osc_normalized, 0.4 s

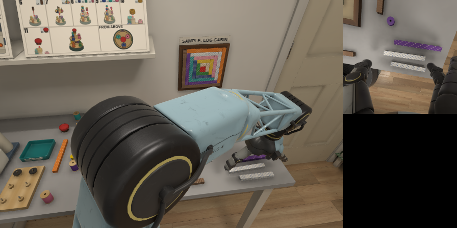R 612 -337 84, 15 9 -98, 51 -86 0, 149, tips 0 -88 176, 30 124 157, 0 85 178, -30 125 157. Camera 92 -165 679, 75 19 -63, 25 -97 1

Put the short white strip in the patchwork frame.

[-0.043, -0.227, -0.185, 0.038, -0.049, -0.211, -0.96, 0.000, 0.000, 0.000, 0.000, 0.000, 0.000, 0.000, 0.000, 0.000, 0.000, 0.000, 0.000]
